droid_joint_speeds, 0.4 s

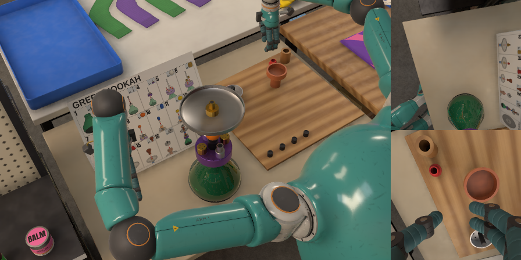R joints 128 63 -98 61 -69 86 47, 650 -298 172, 0 1 -100, -92 40 0, 34, tips 0 -26 146, 12 25 147, -12 25 147. L joints 128 103 -78 103 -71 104 10, 453 403 273, 0 0 -100, 93 -36 0, 126, tips 0 102 126, 12 -100 130, -12 -103 128. Torso joints 348. Base. Camera -228 661 1231, 53 -37 -76, -63 -78 -5

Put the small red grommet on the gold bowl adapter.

[-0.39, -0.12, 0.02, -0.52, -0.02, -0.22, -0.47, 0.73, 0.000, 0.000, 0.000, 0.000, 0.000, 0.000, 0.000, 0.000, 0.000, 0.00, 0.00, 0.00, 0.00, 0.00, 0.00, 0.00, 0.00, 0.000, 0.000, 0.000, 0.000, 0.000, 0.000, 0.000, 0.000, 0.000, 0.000, 0.000, 0.000, 0.000]
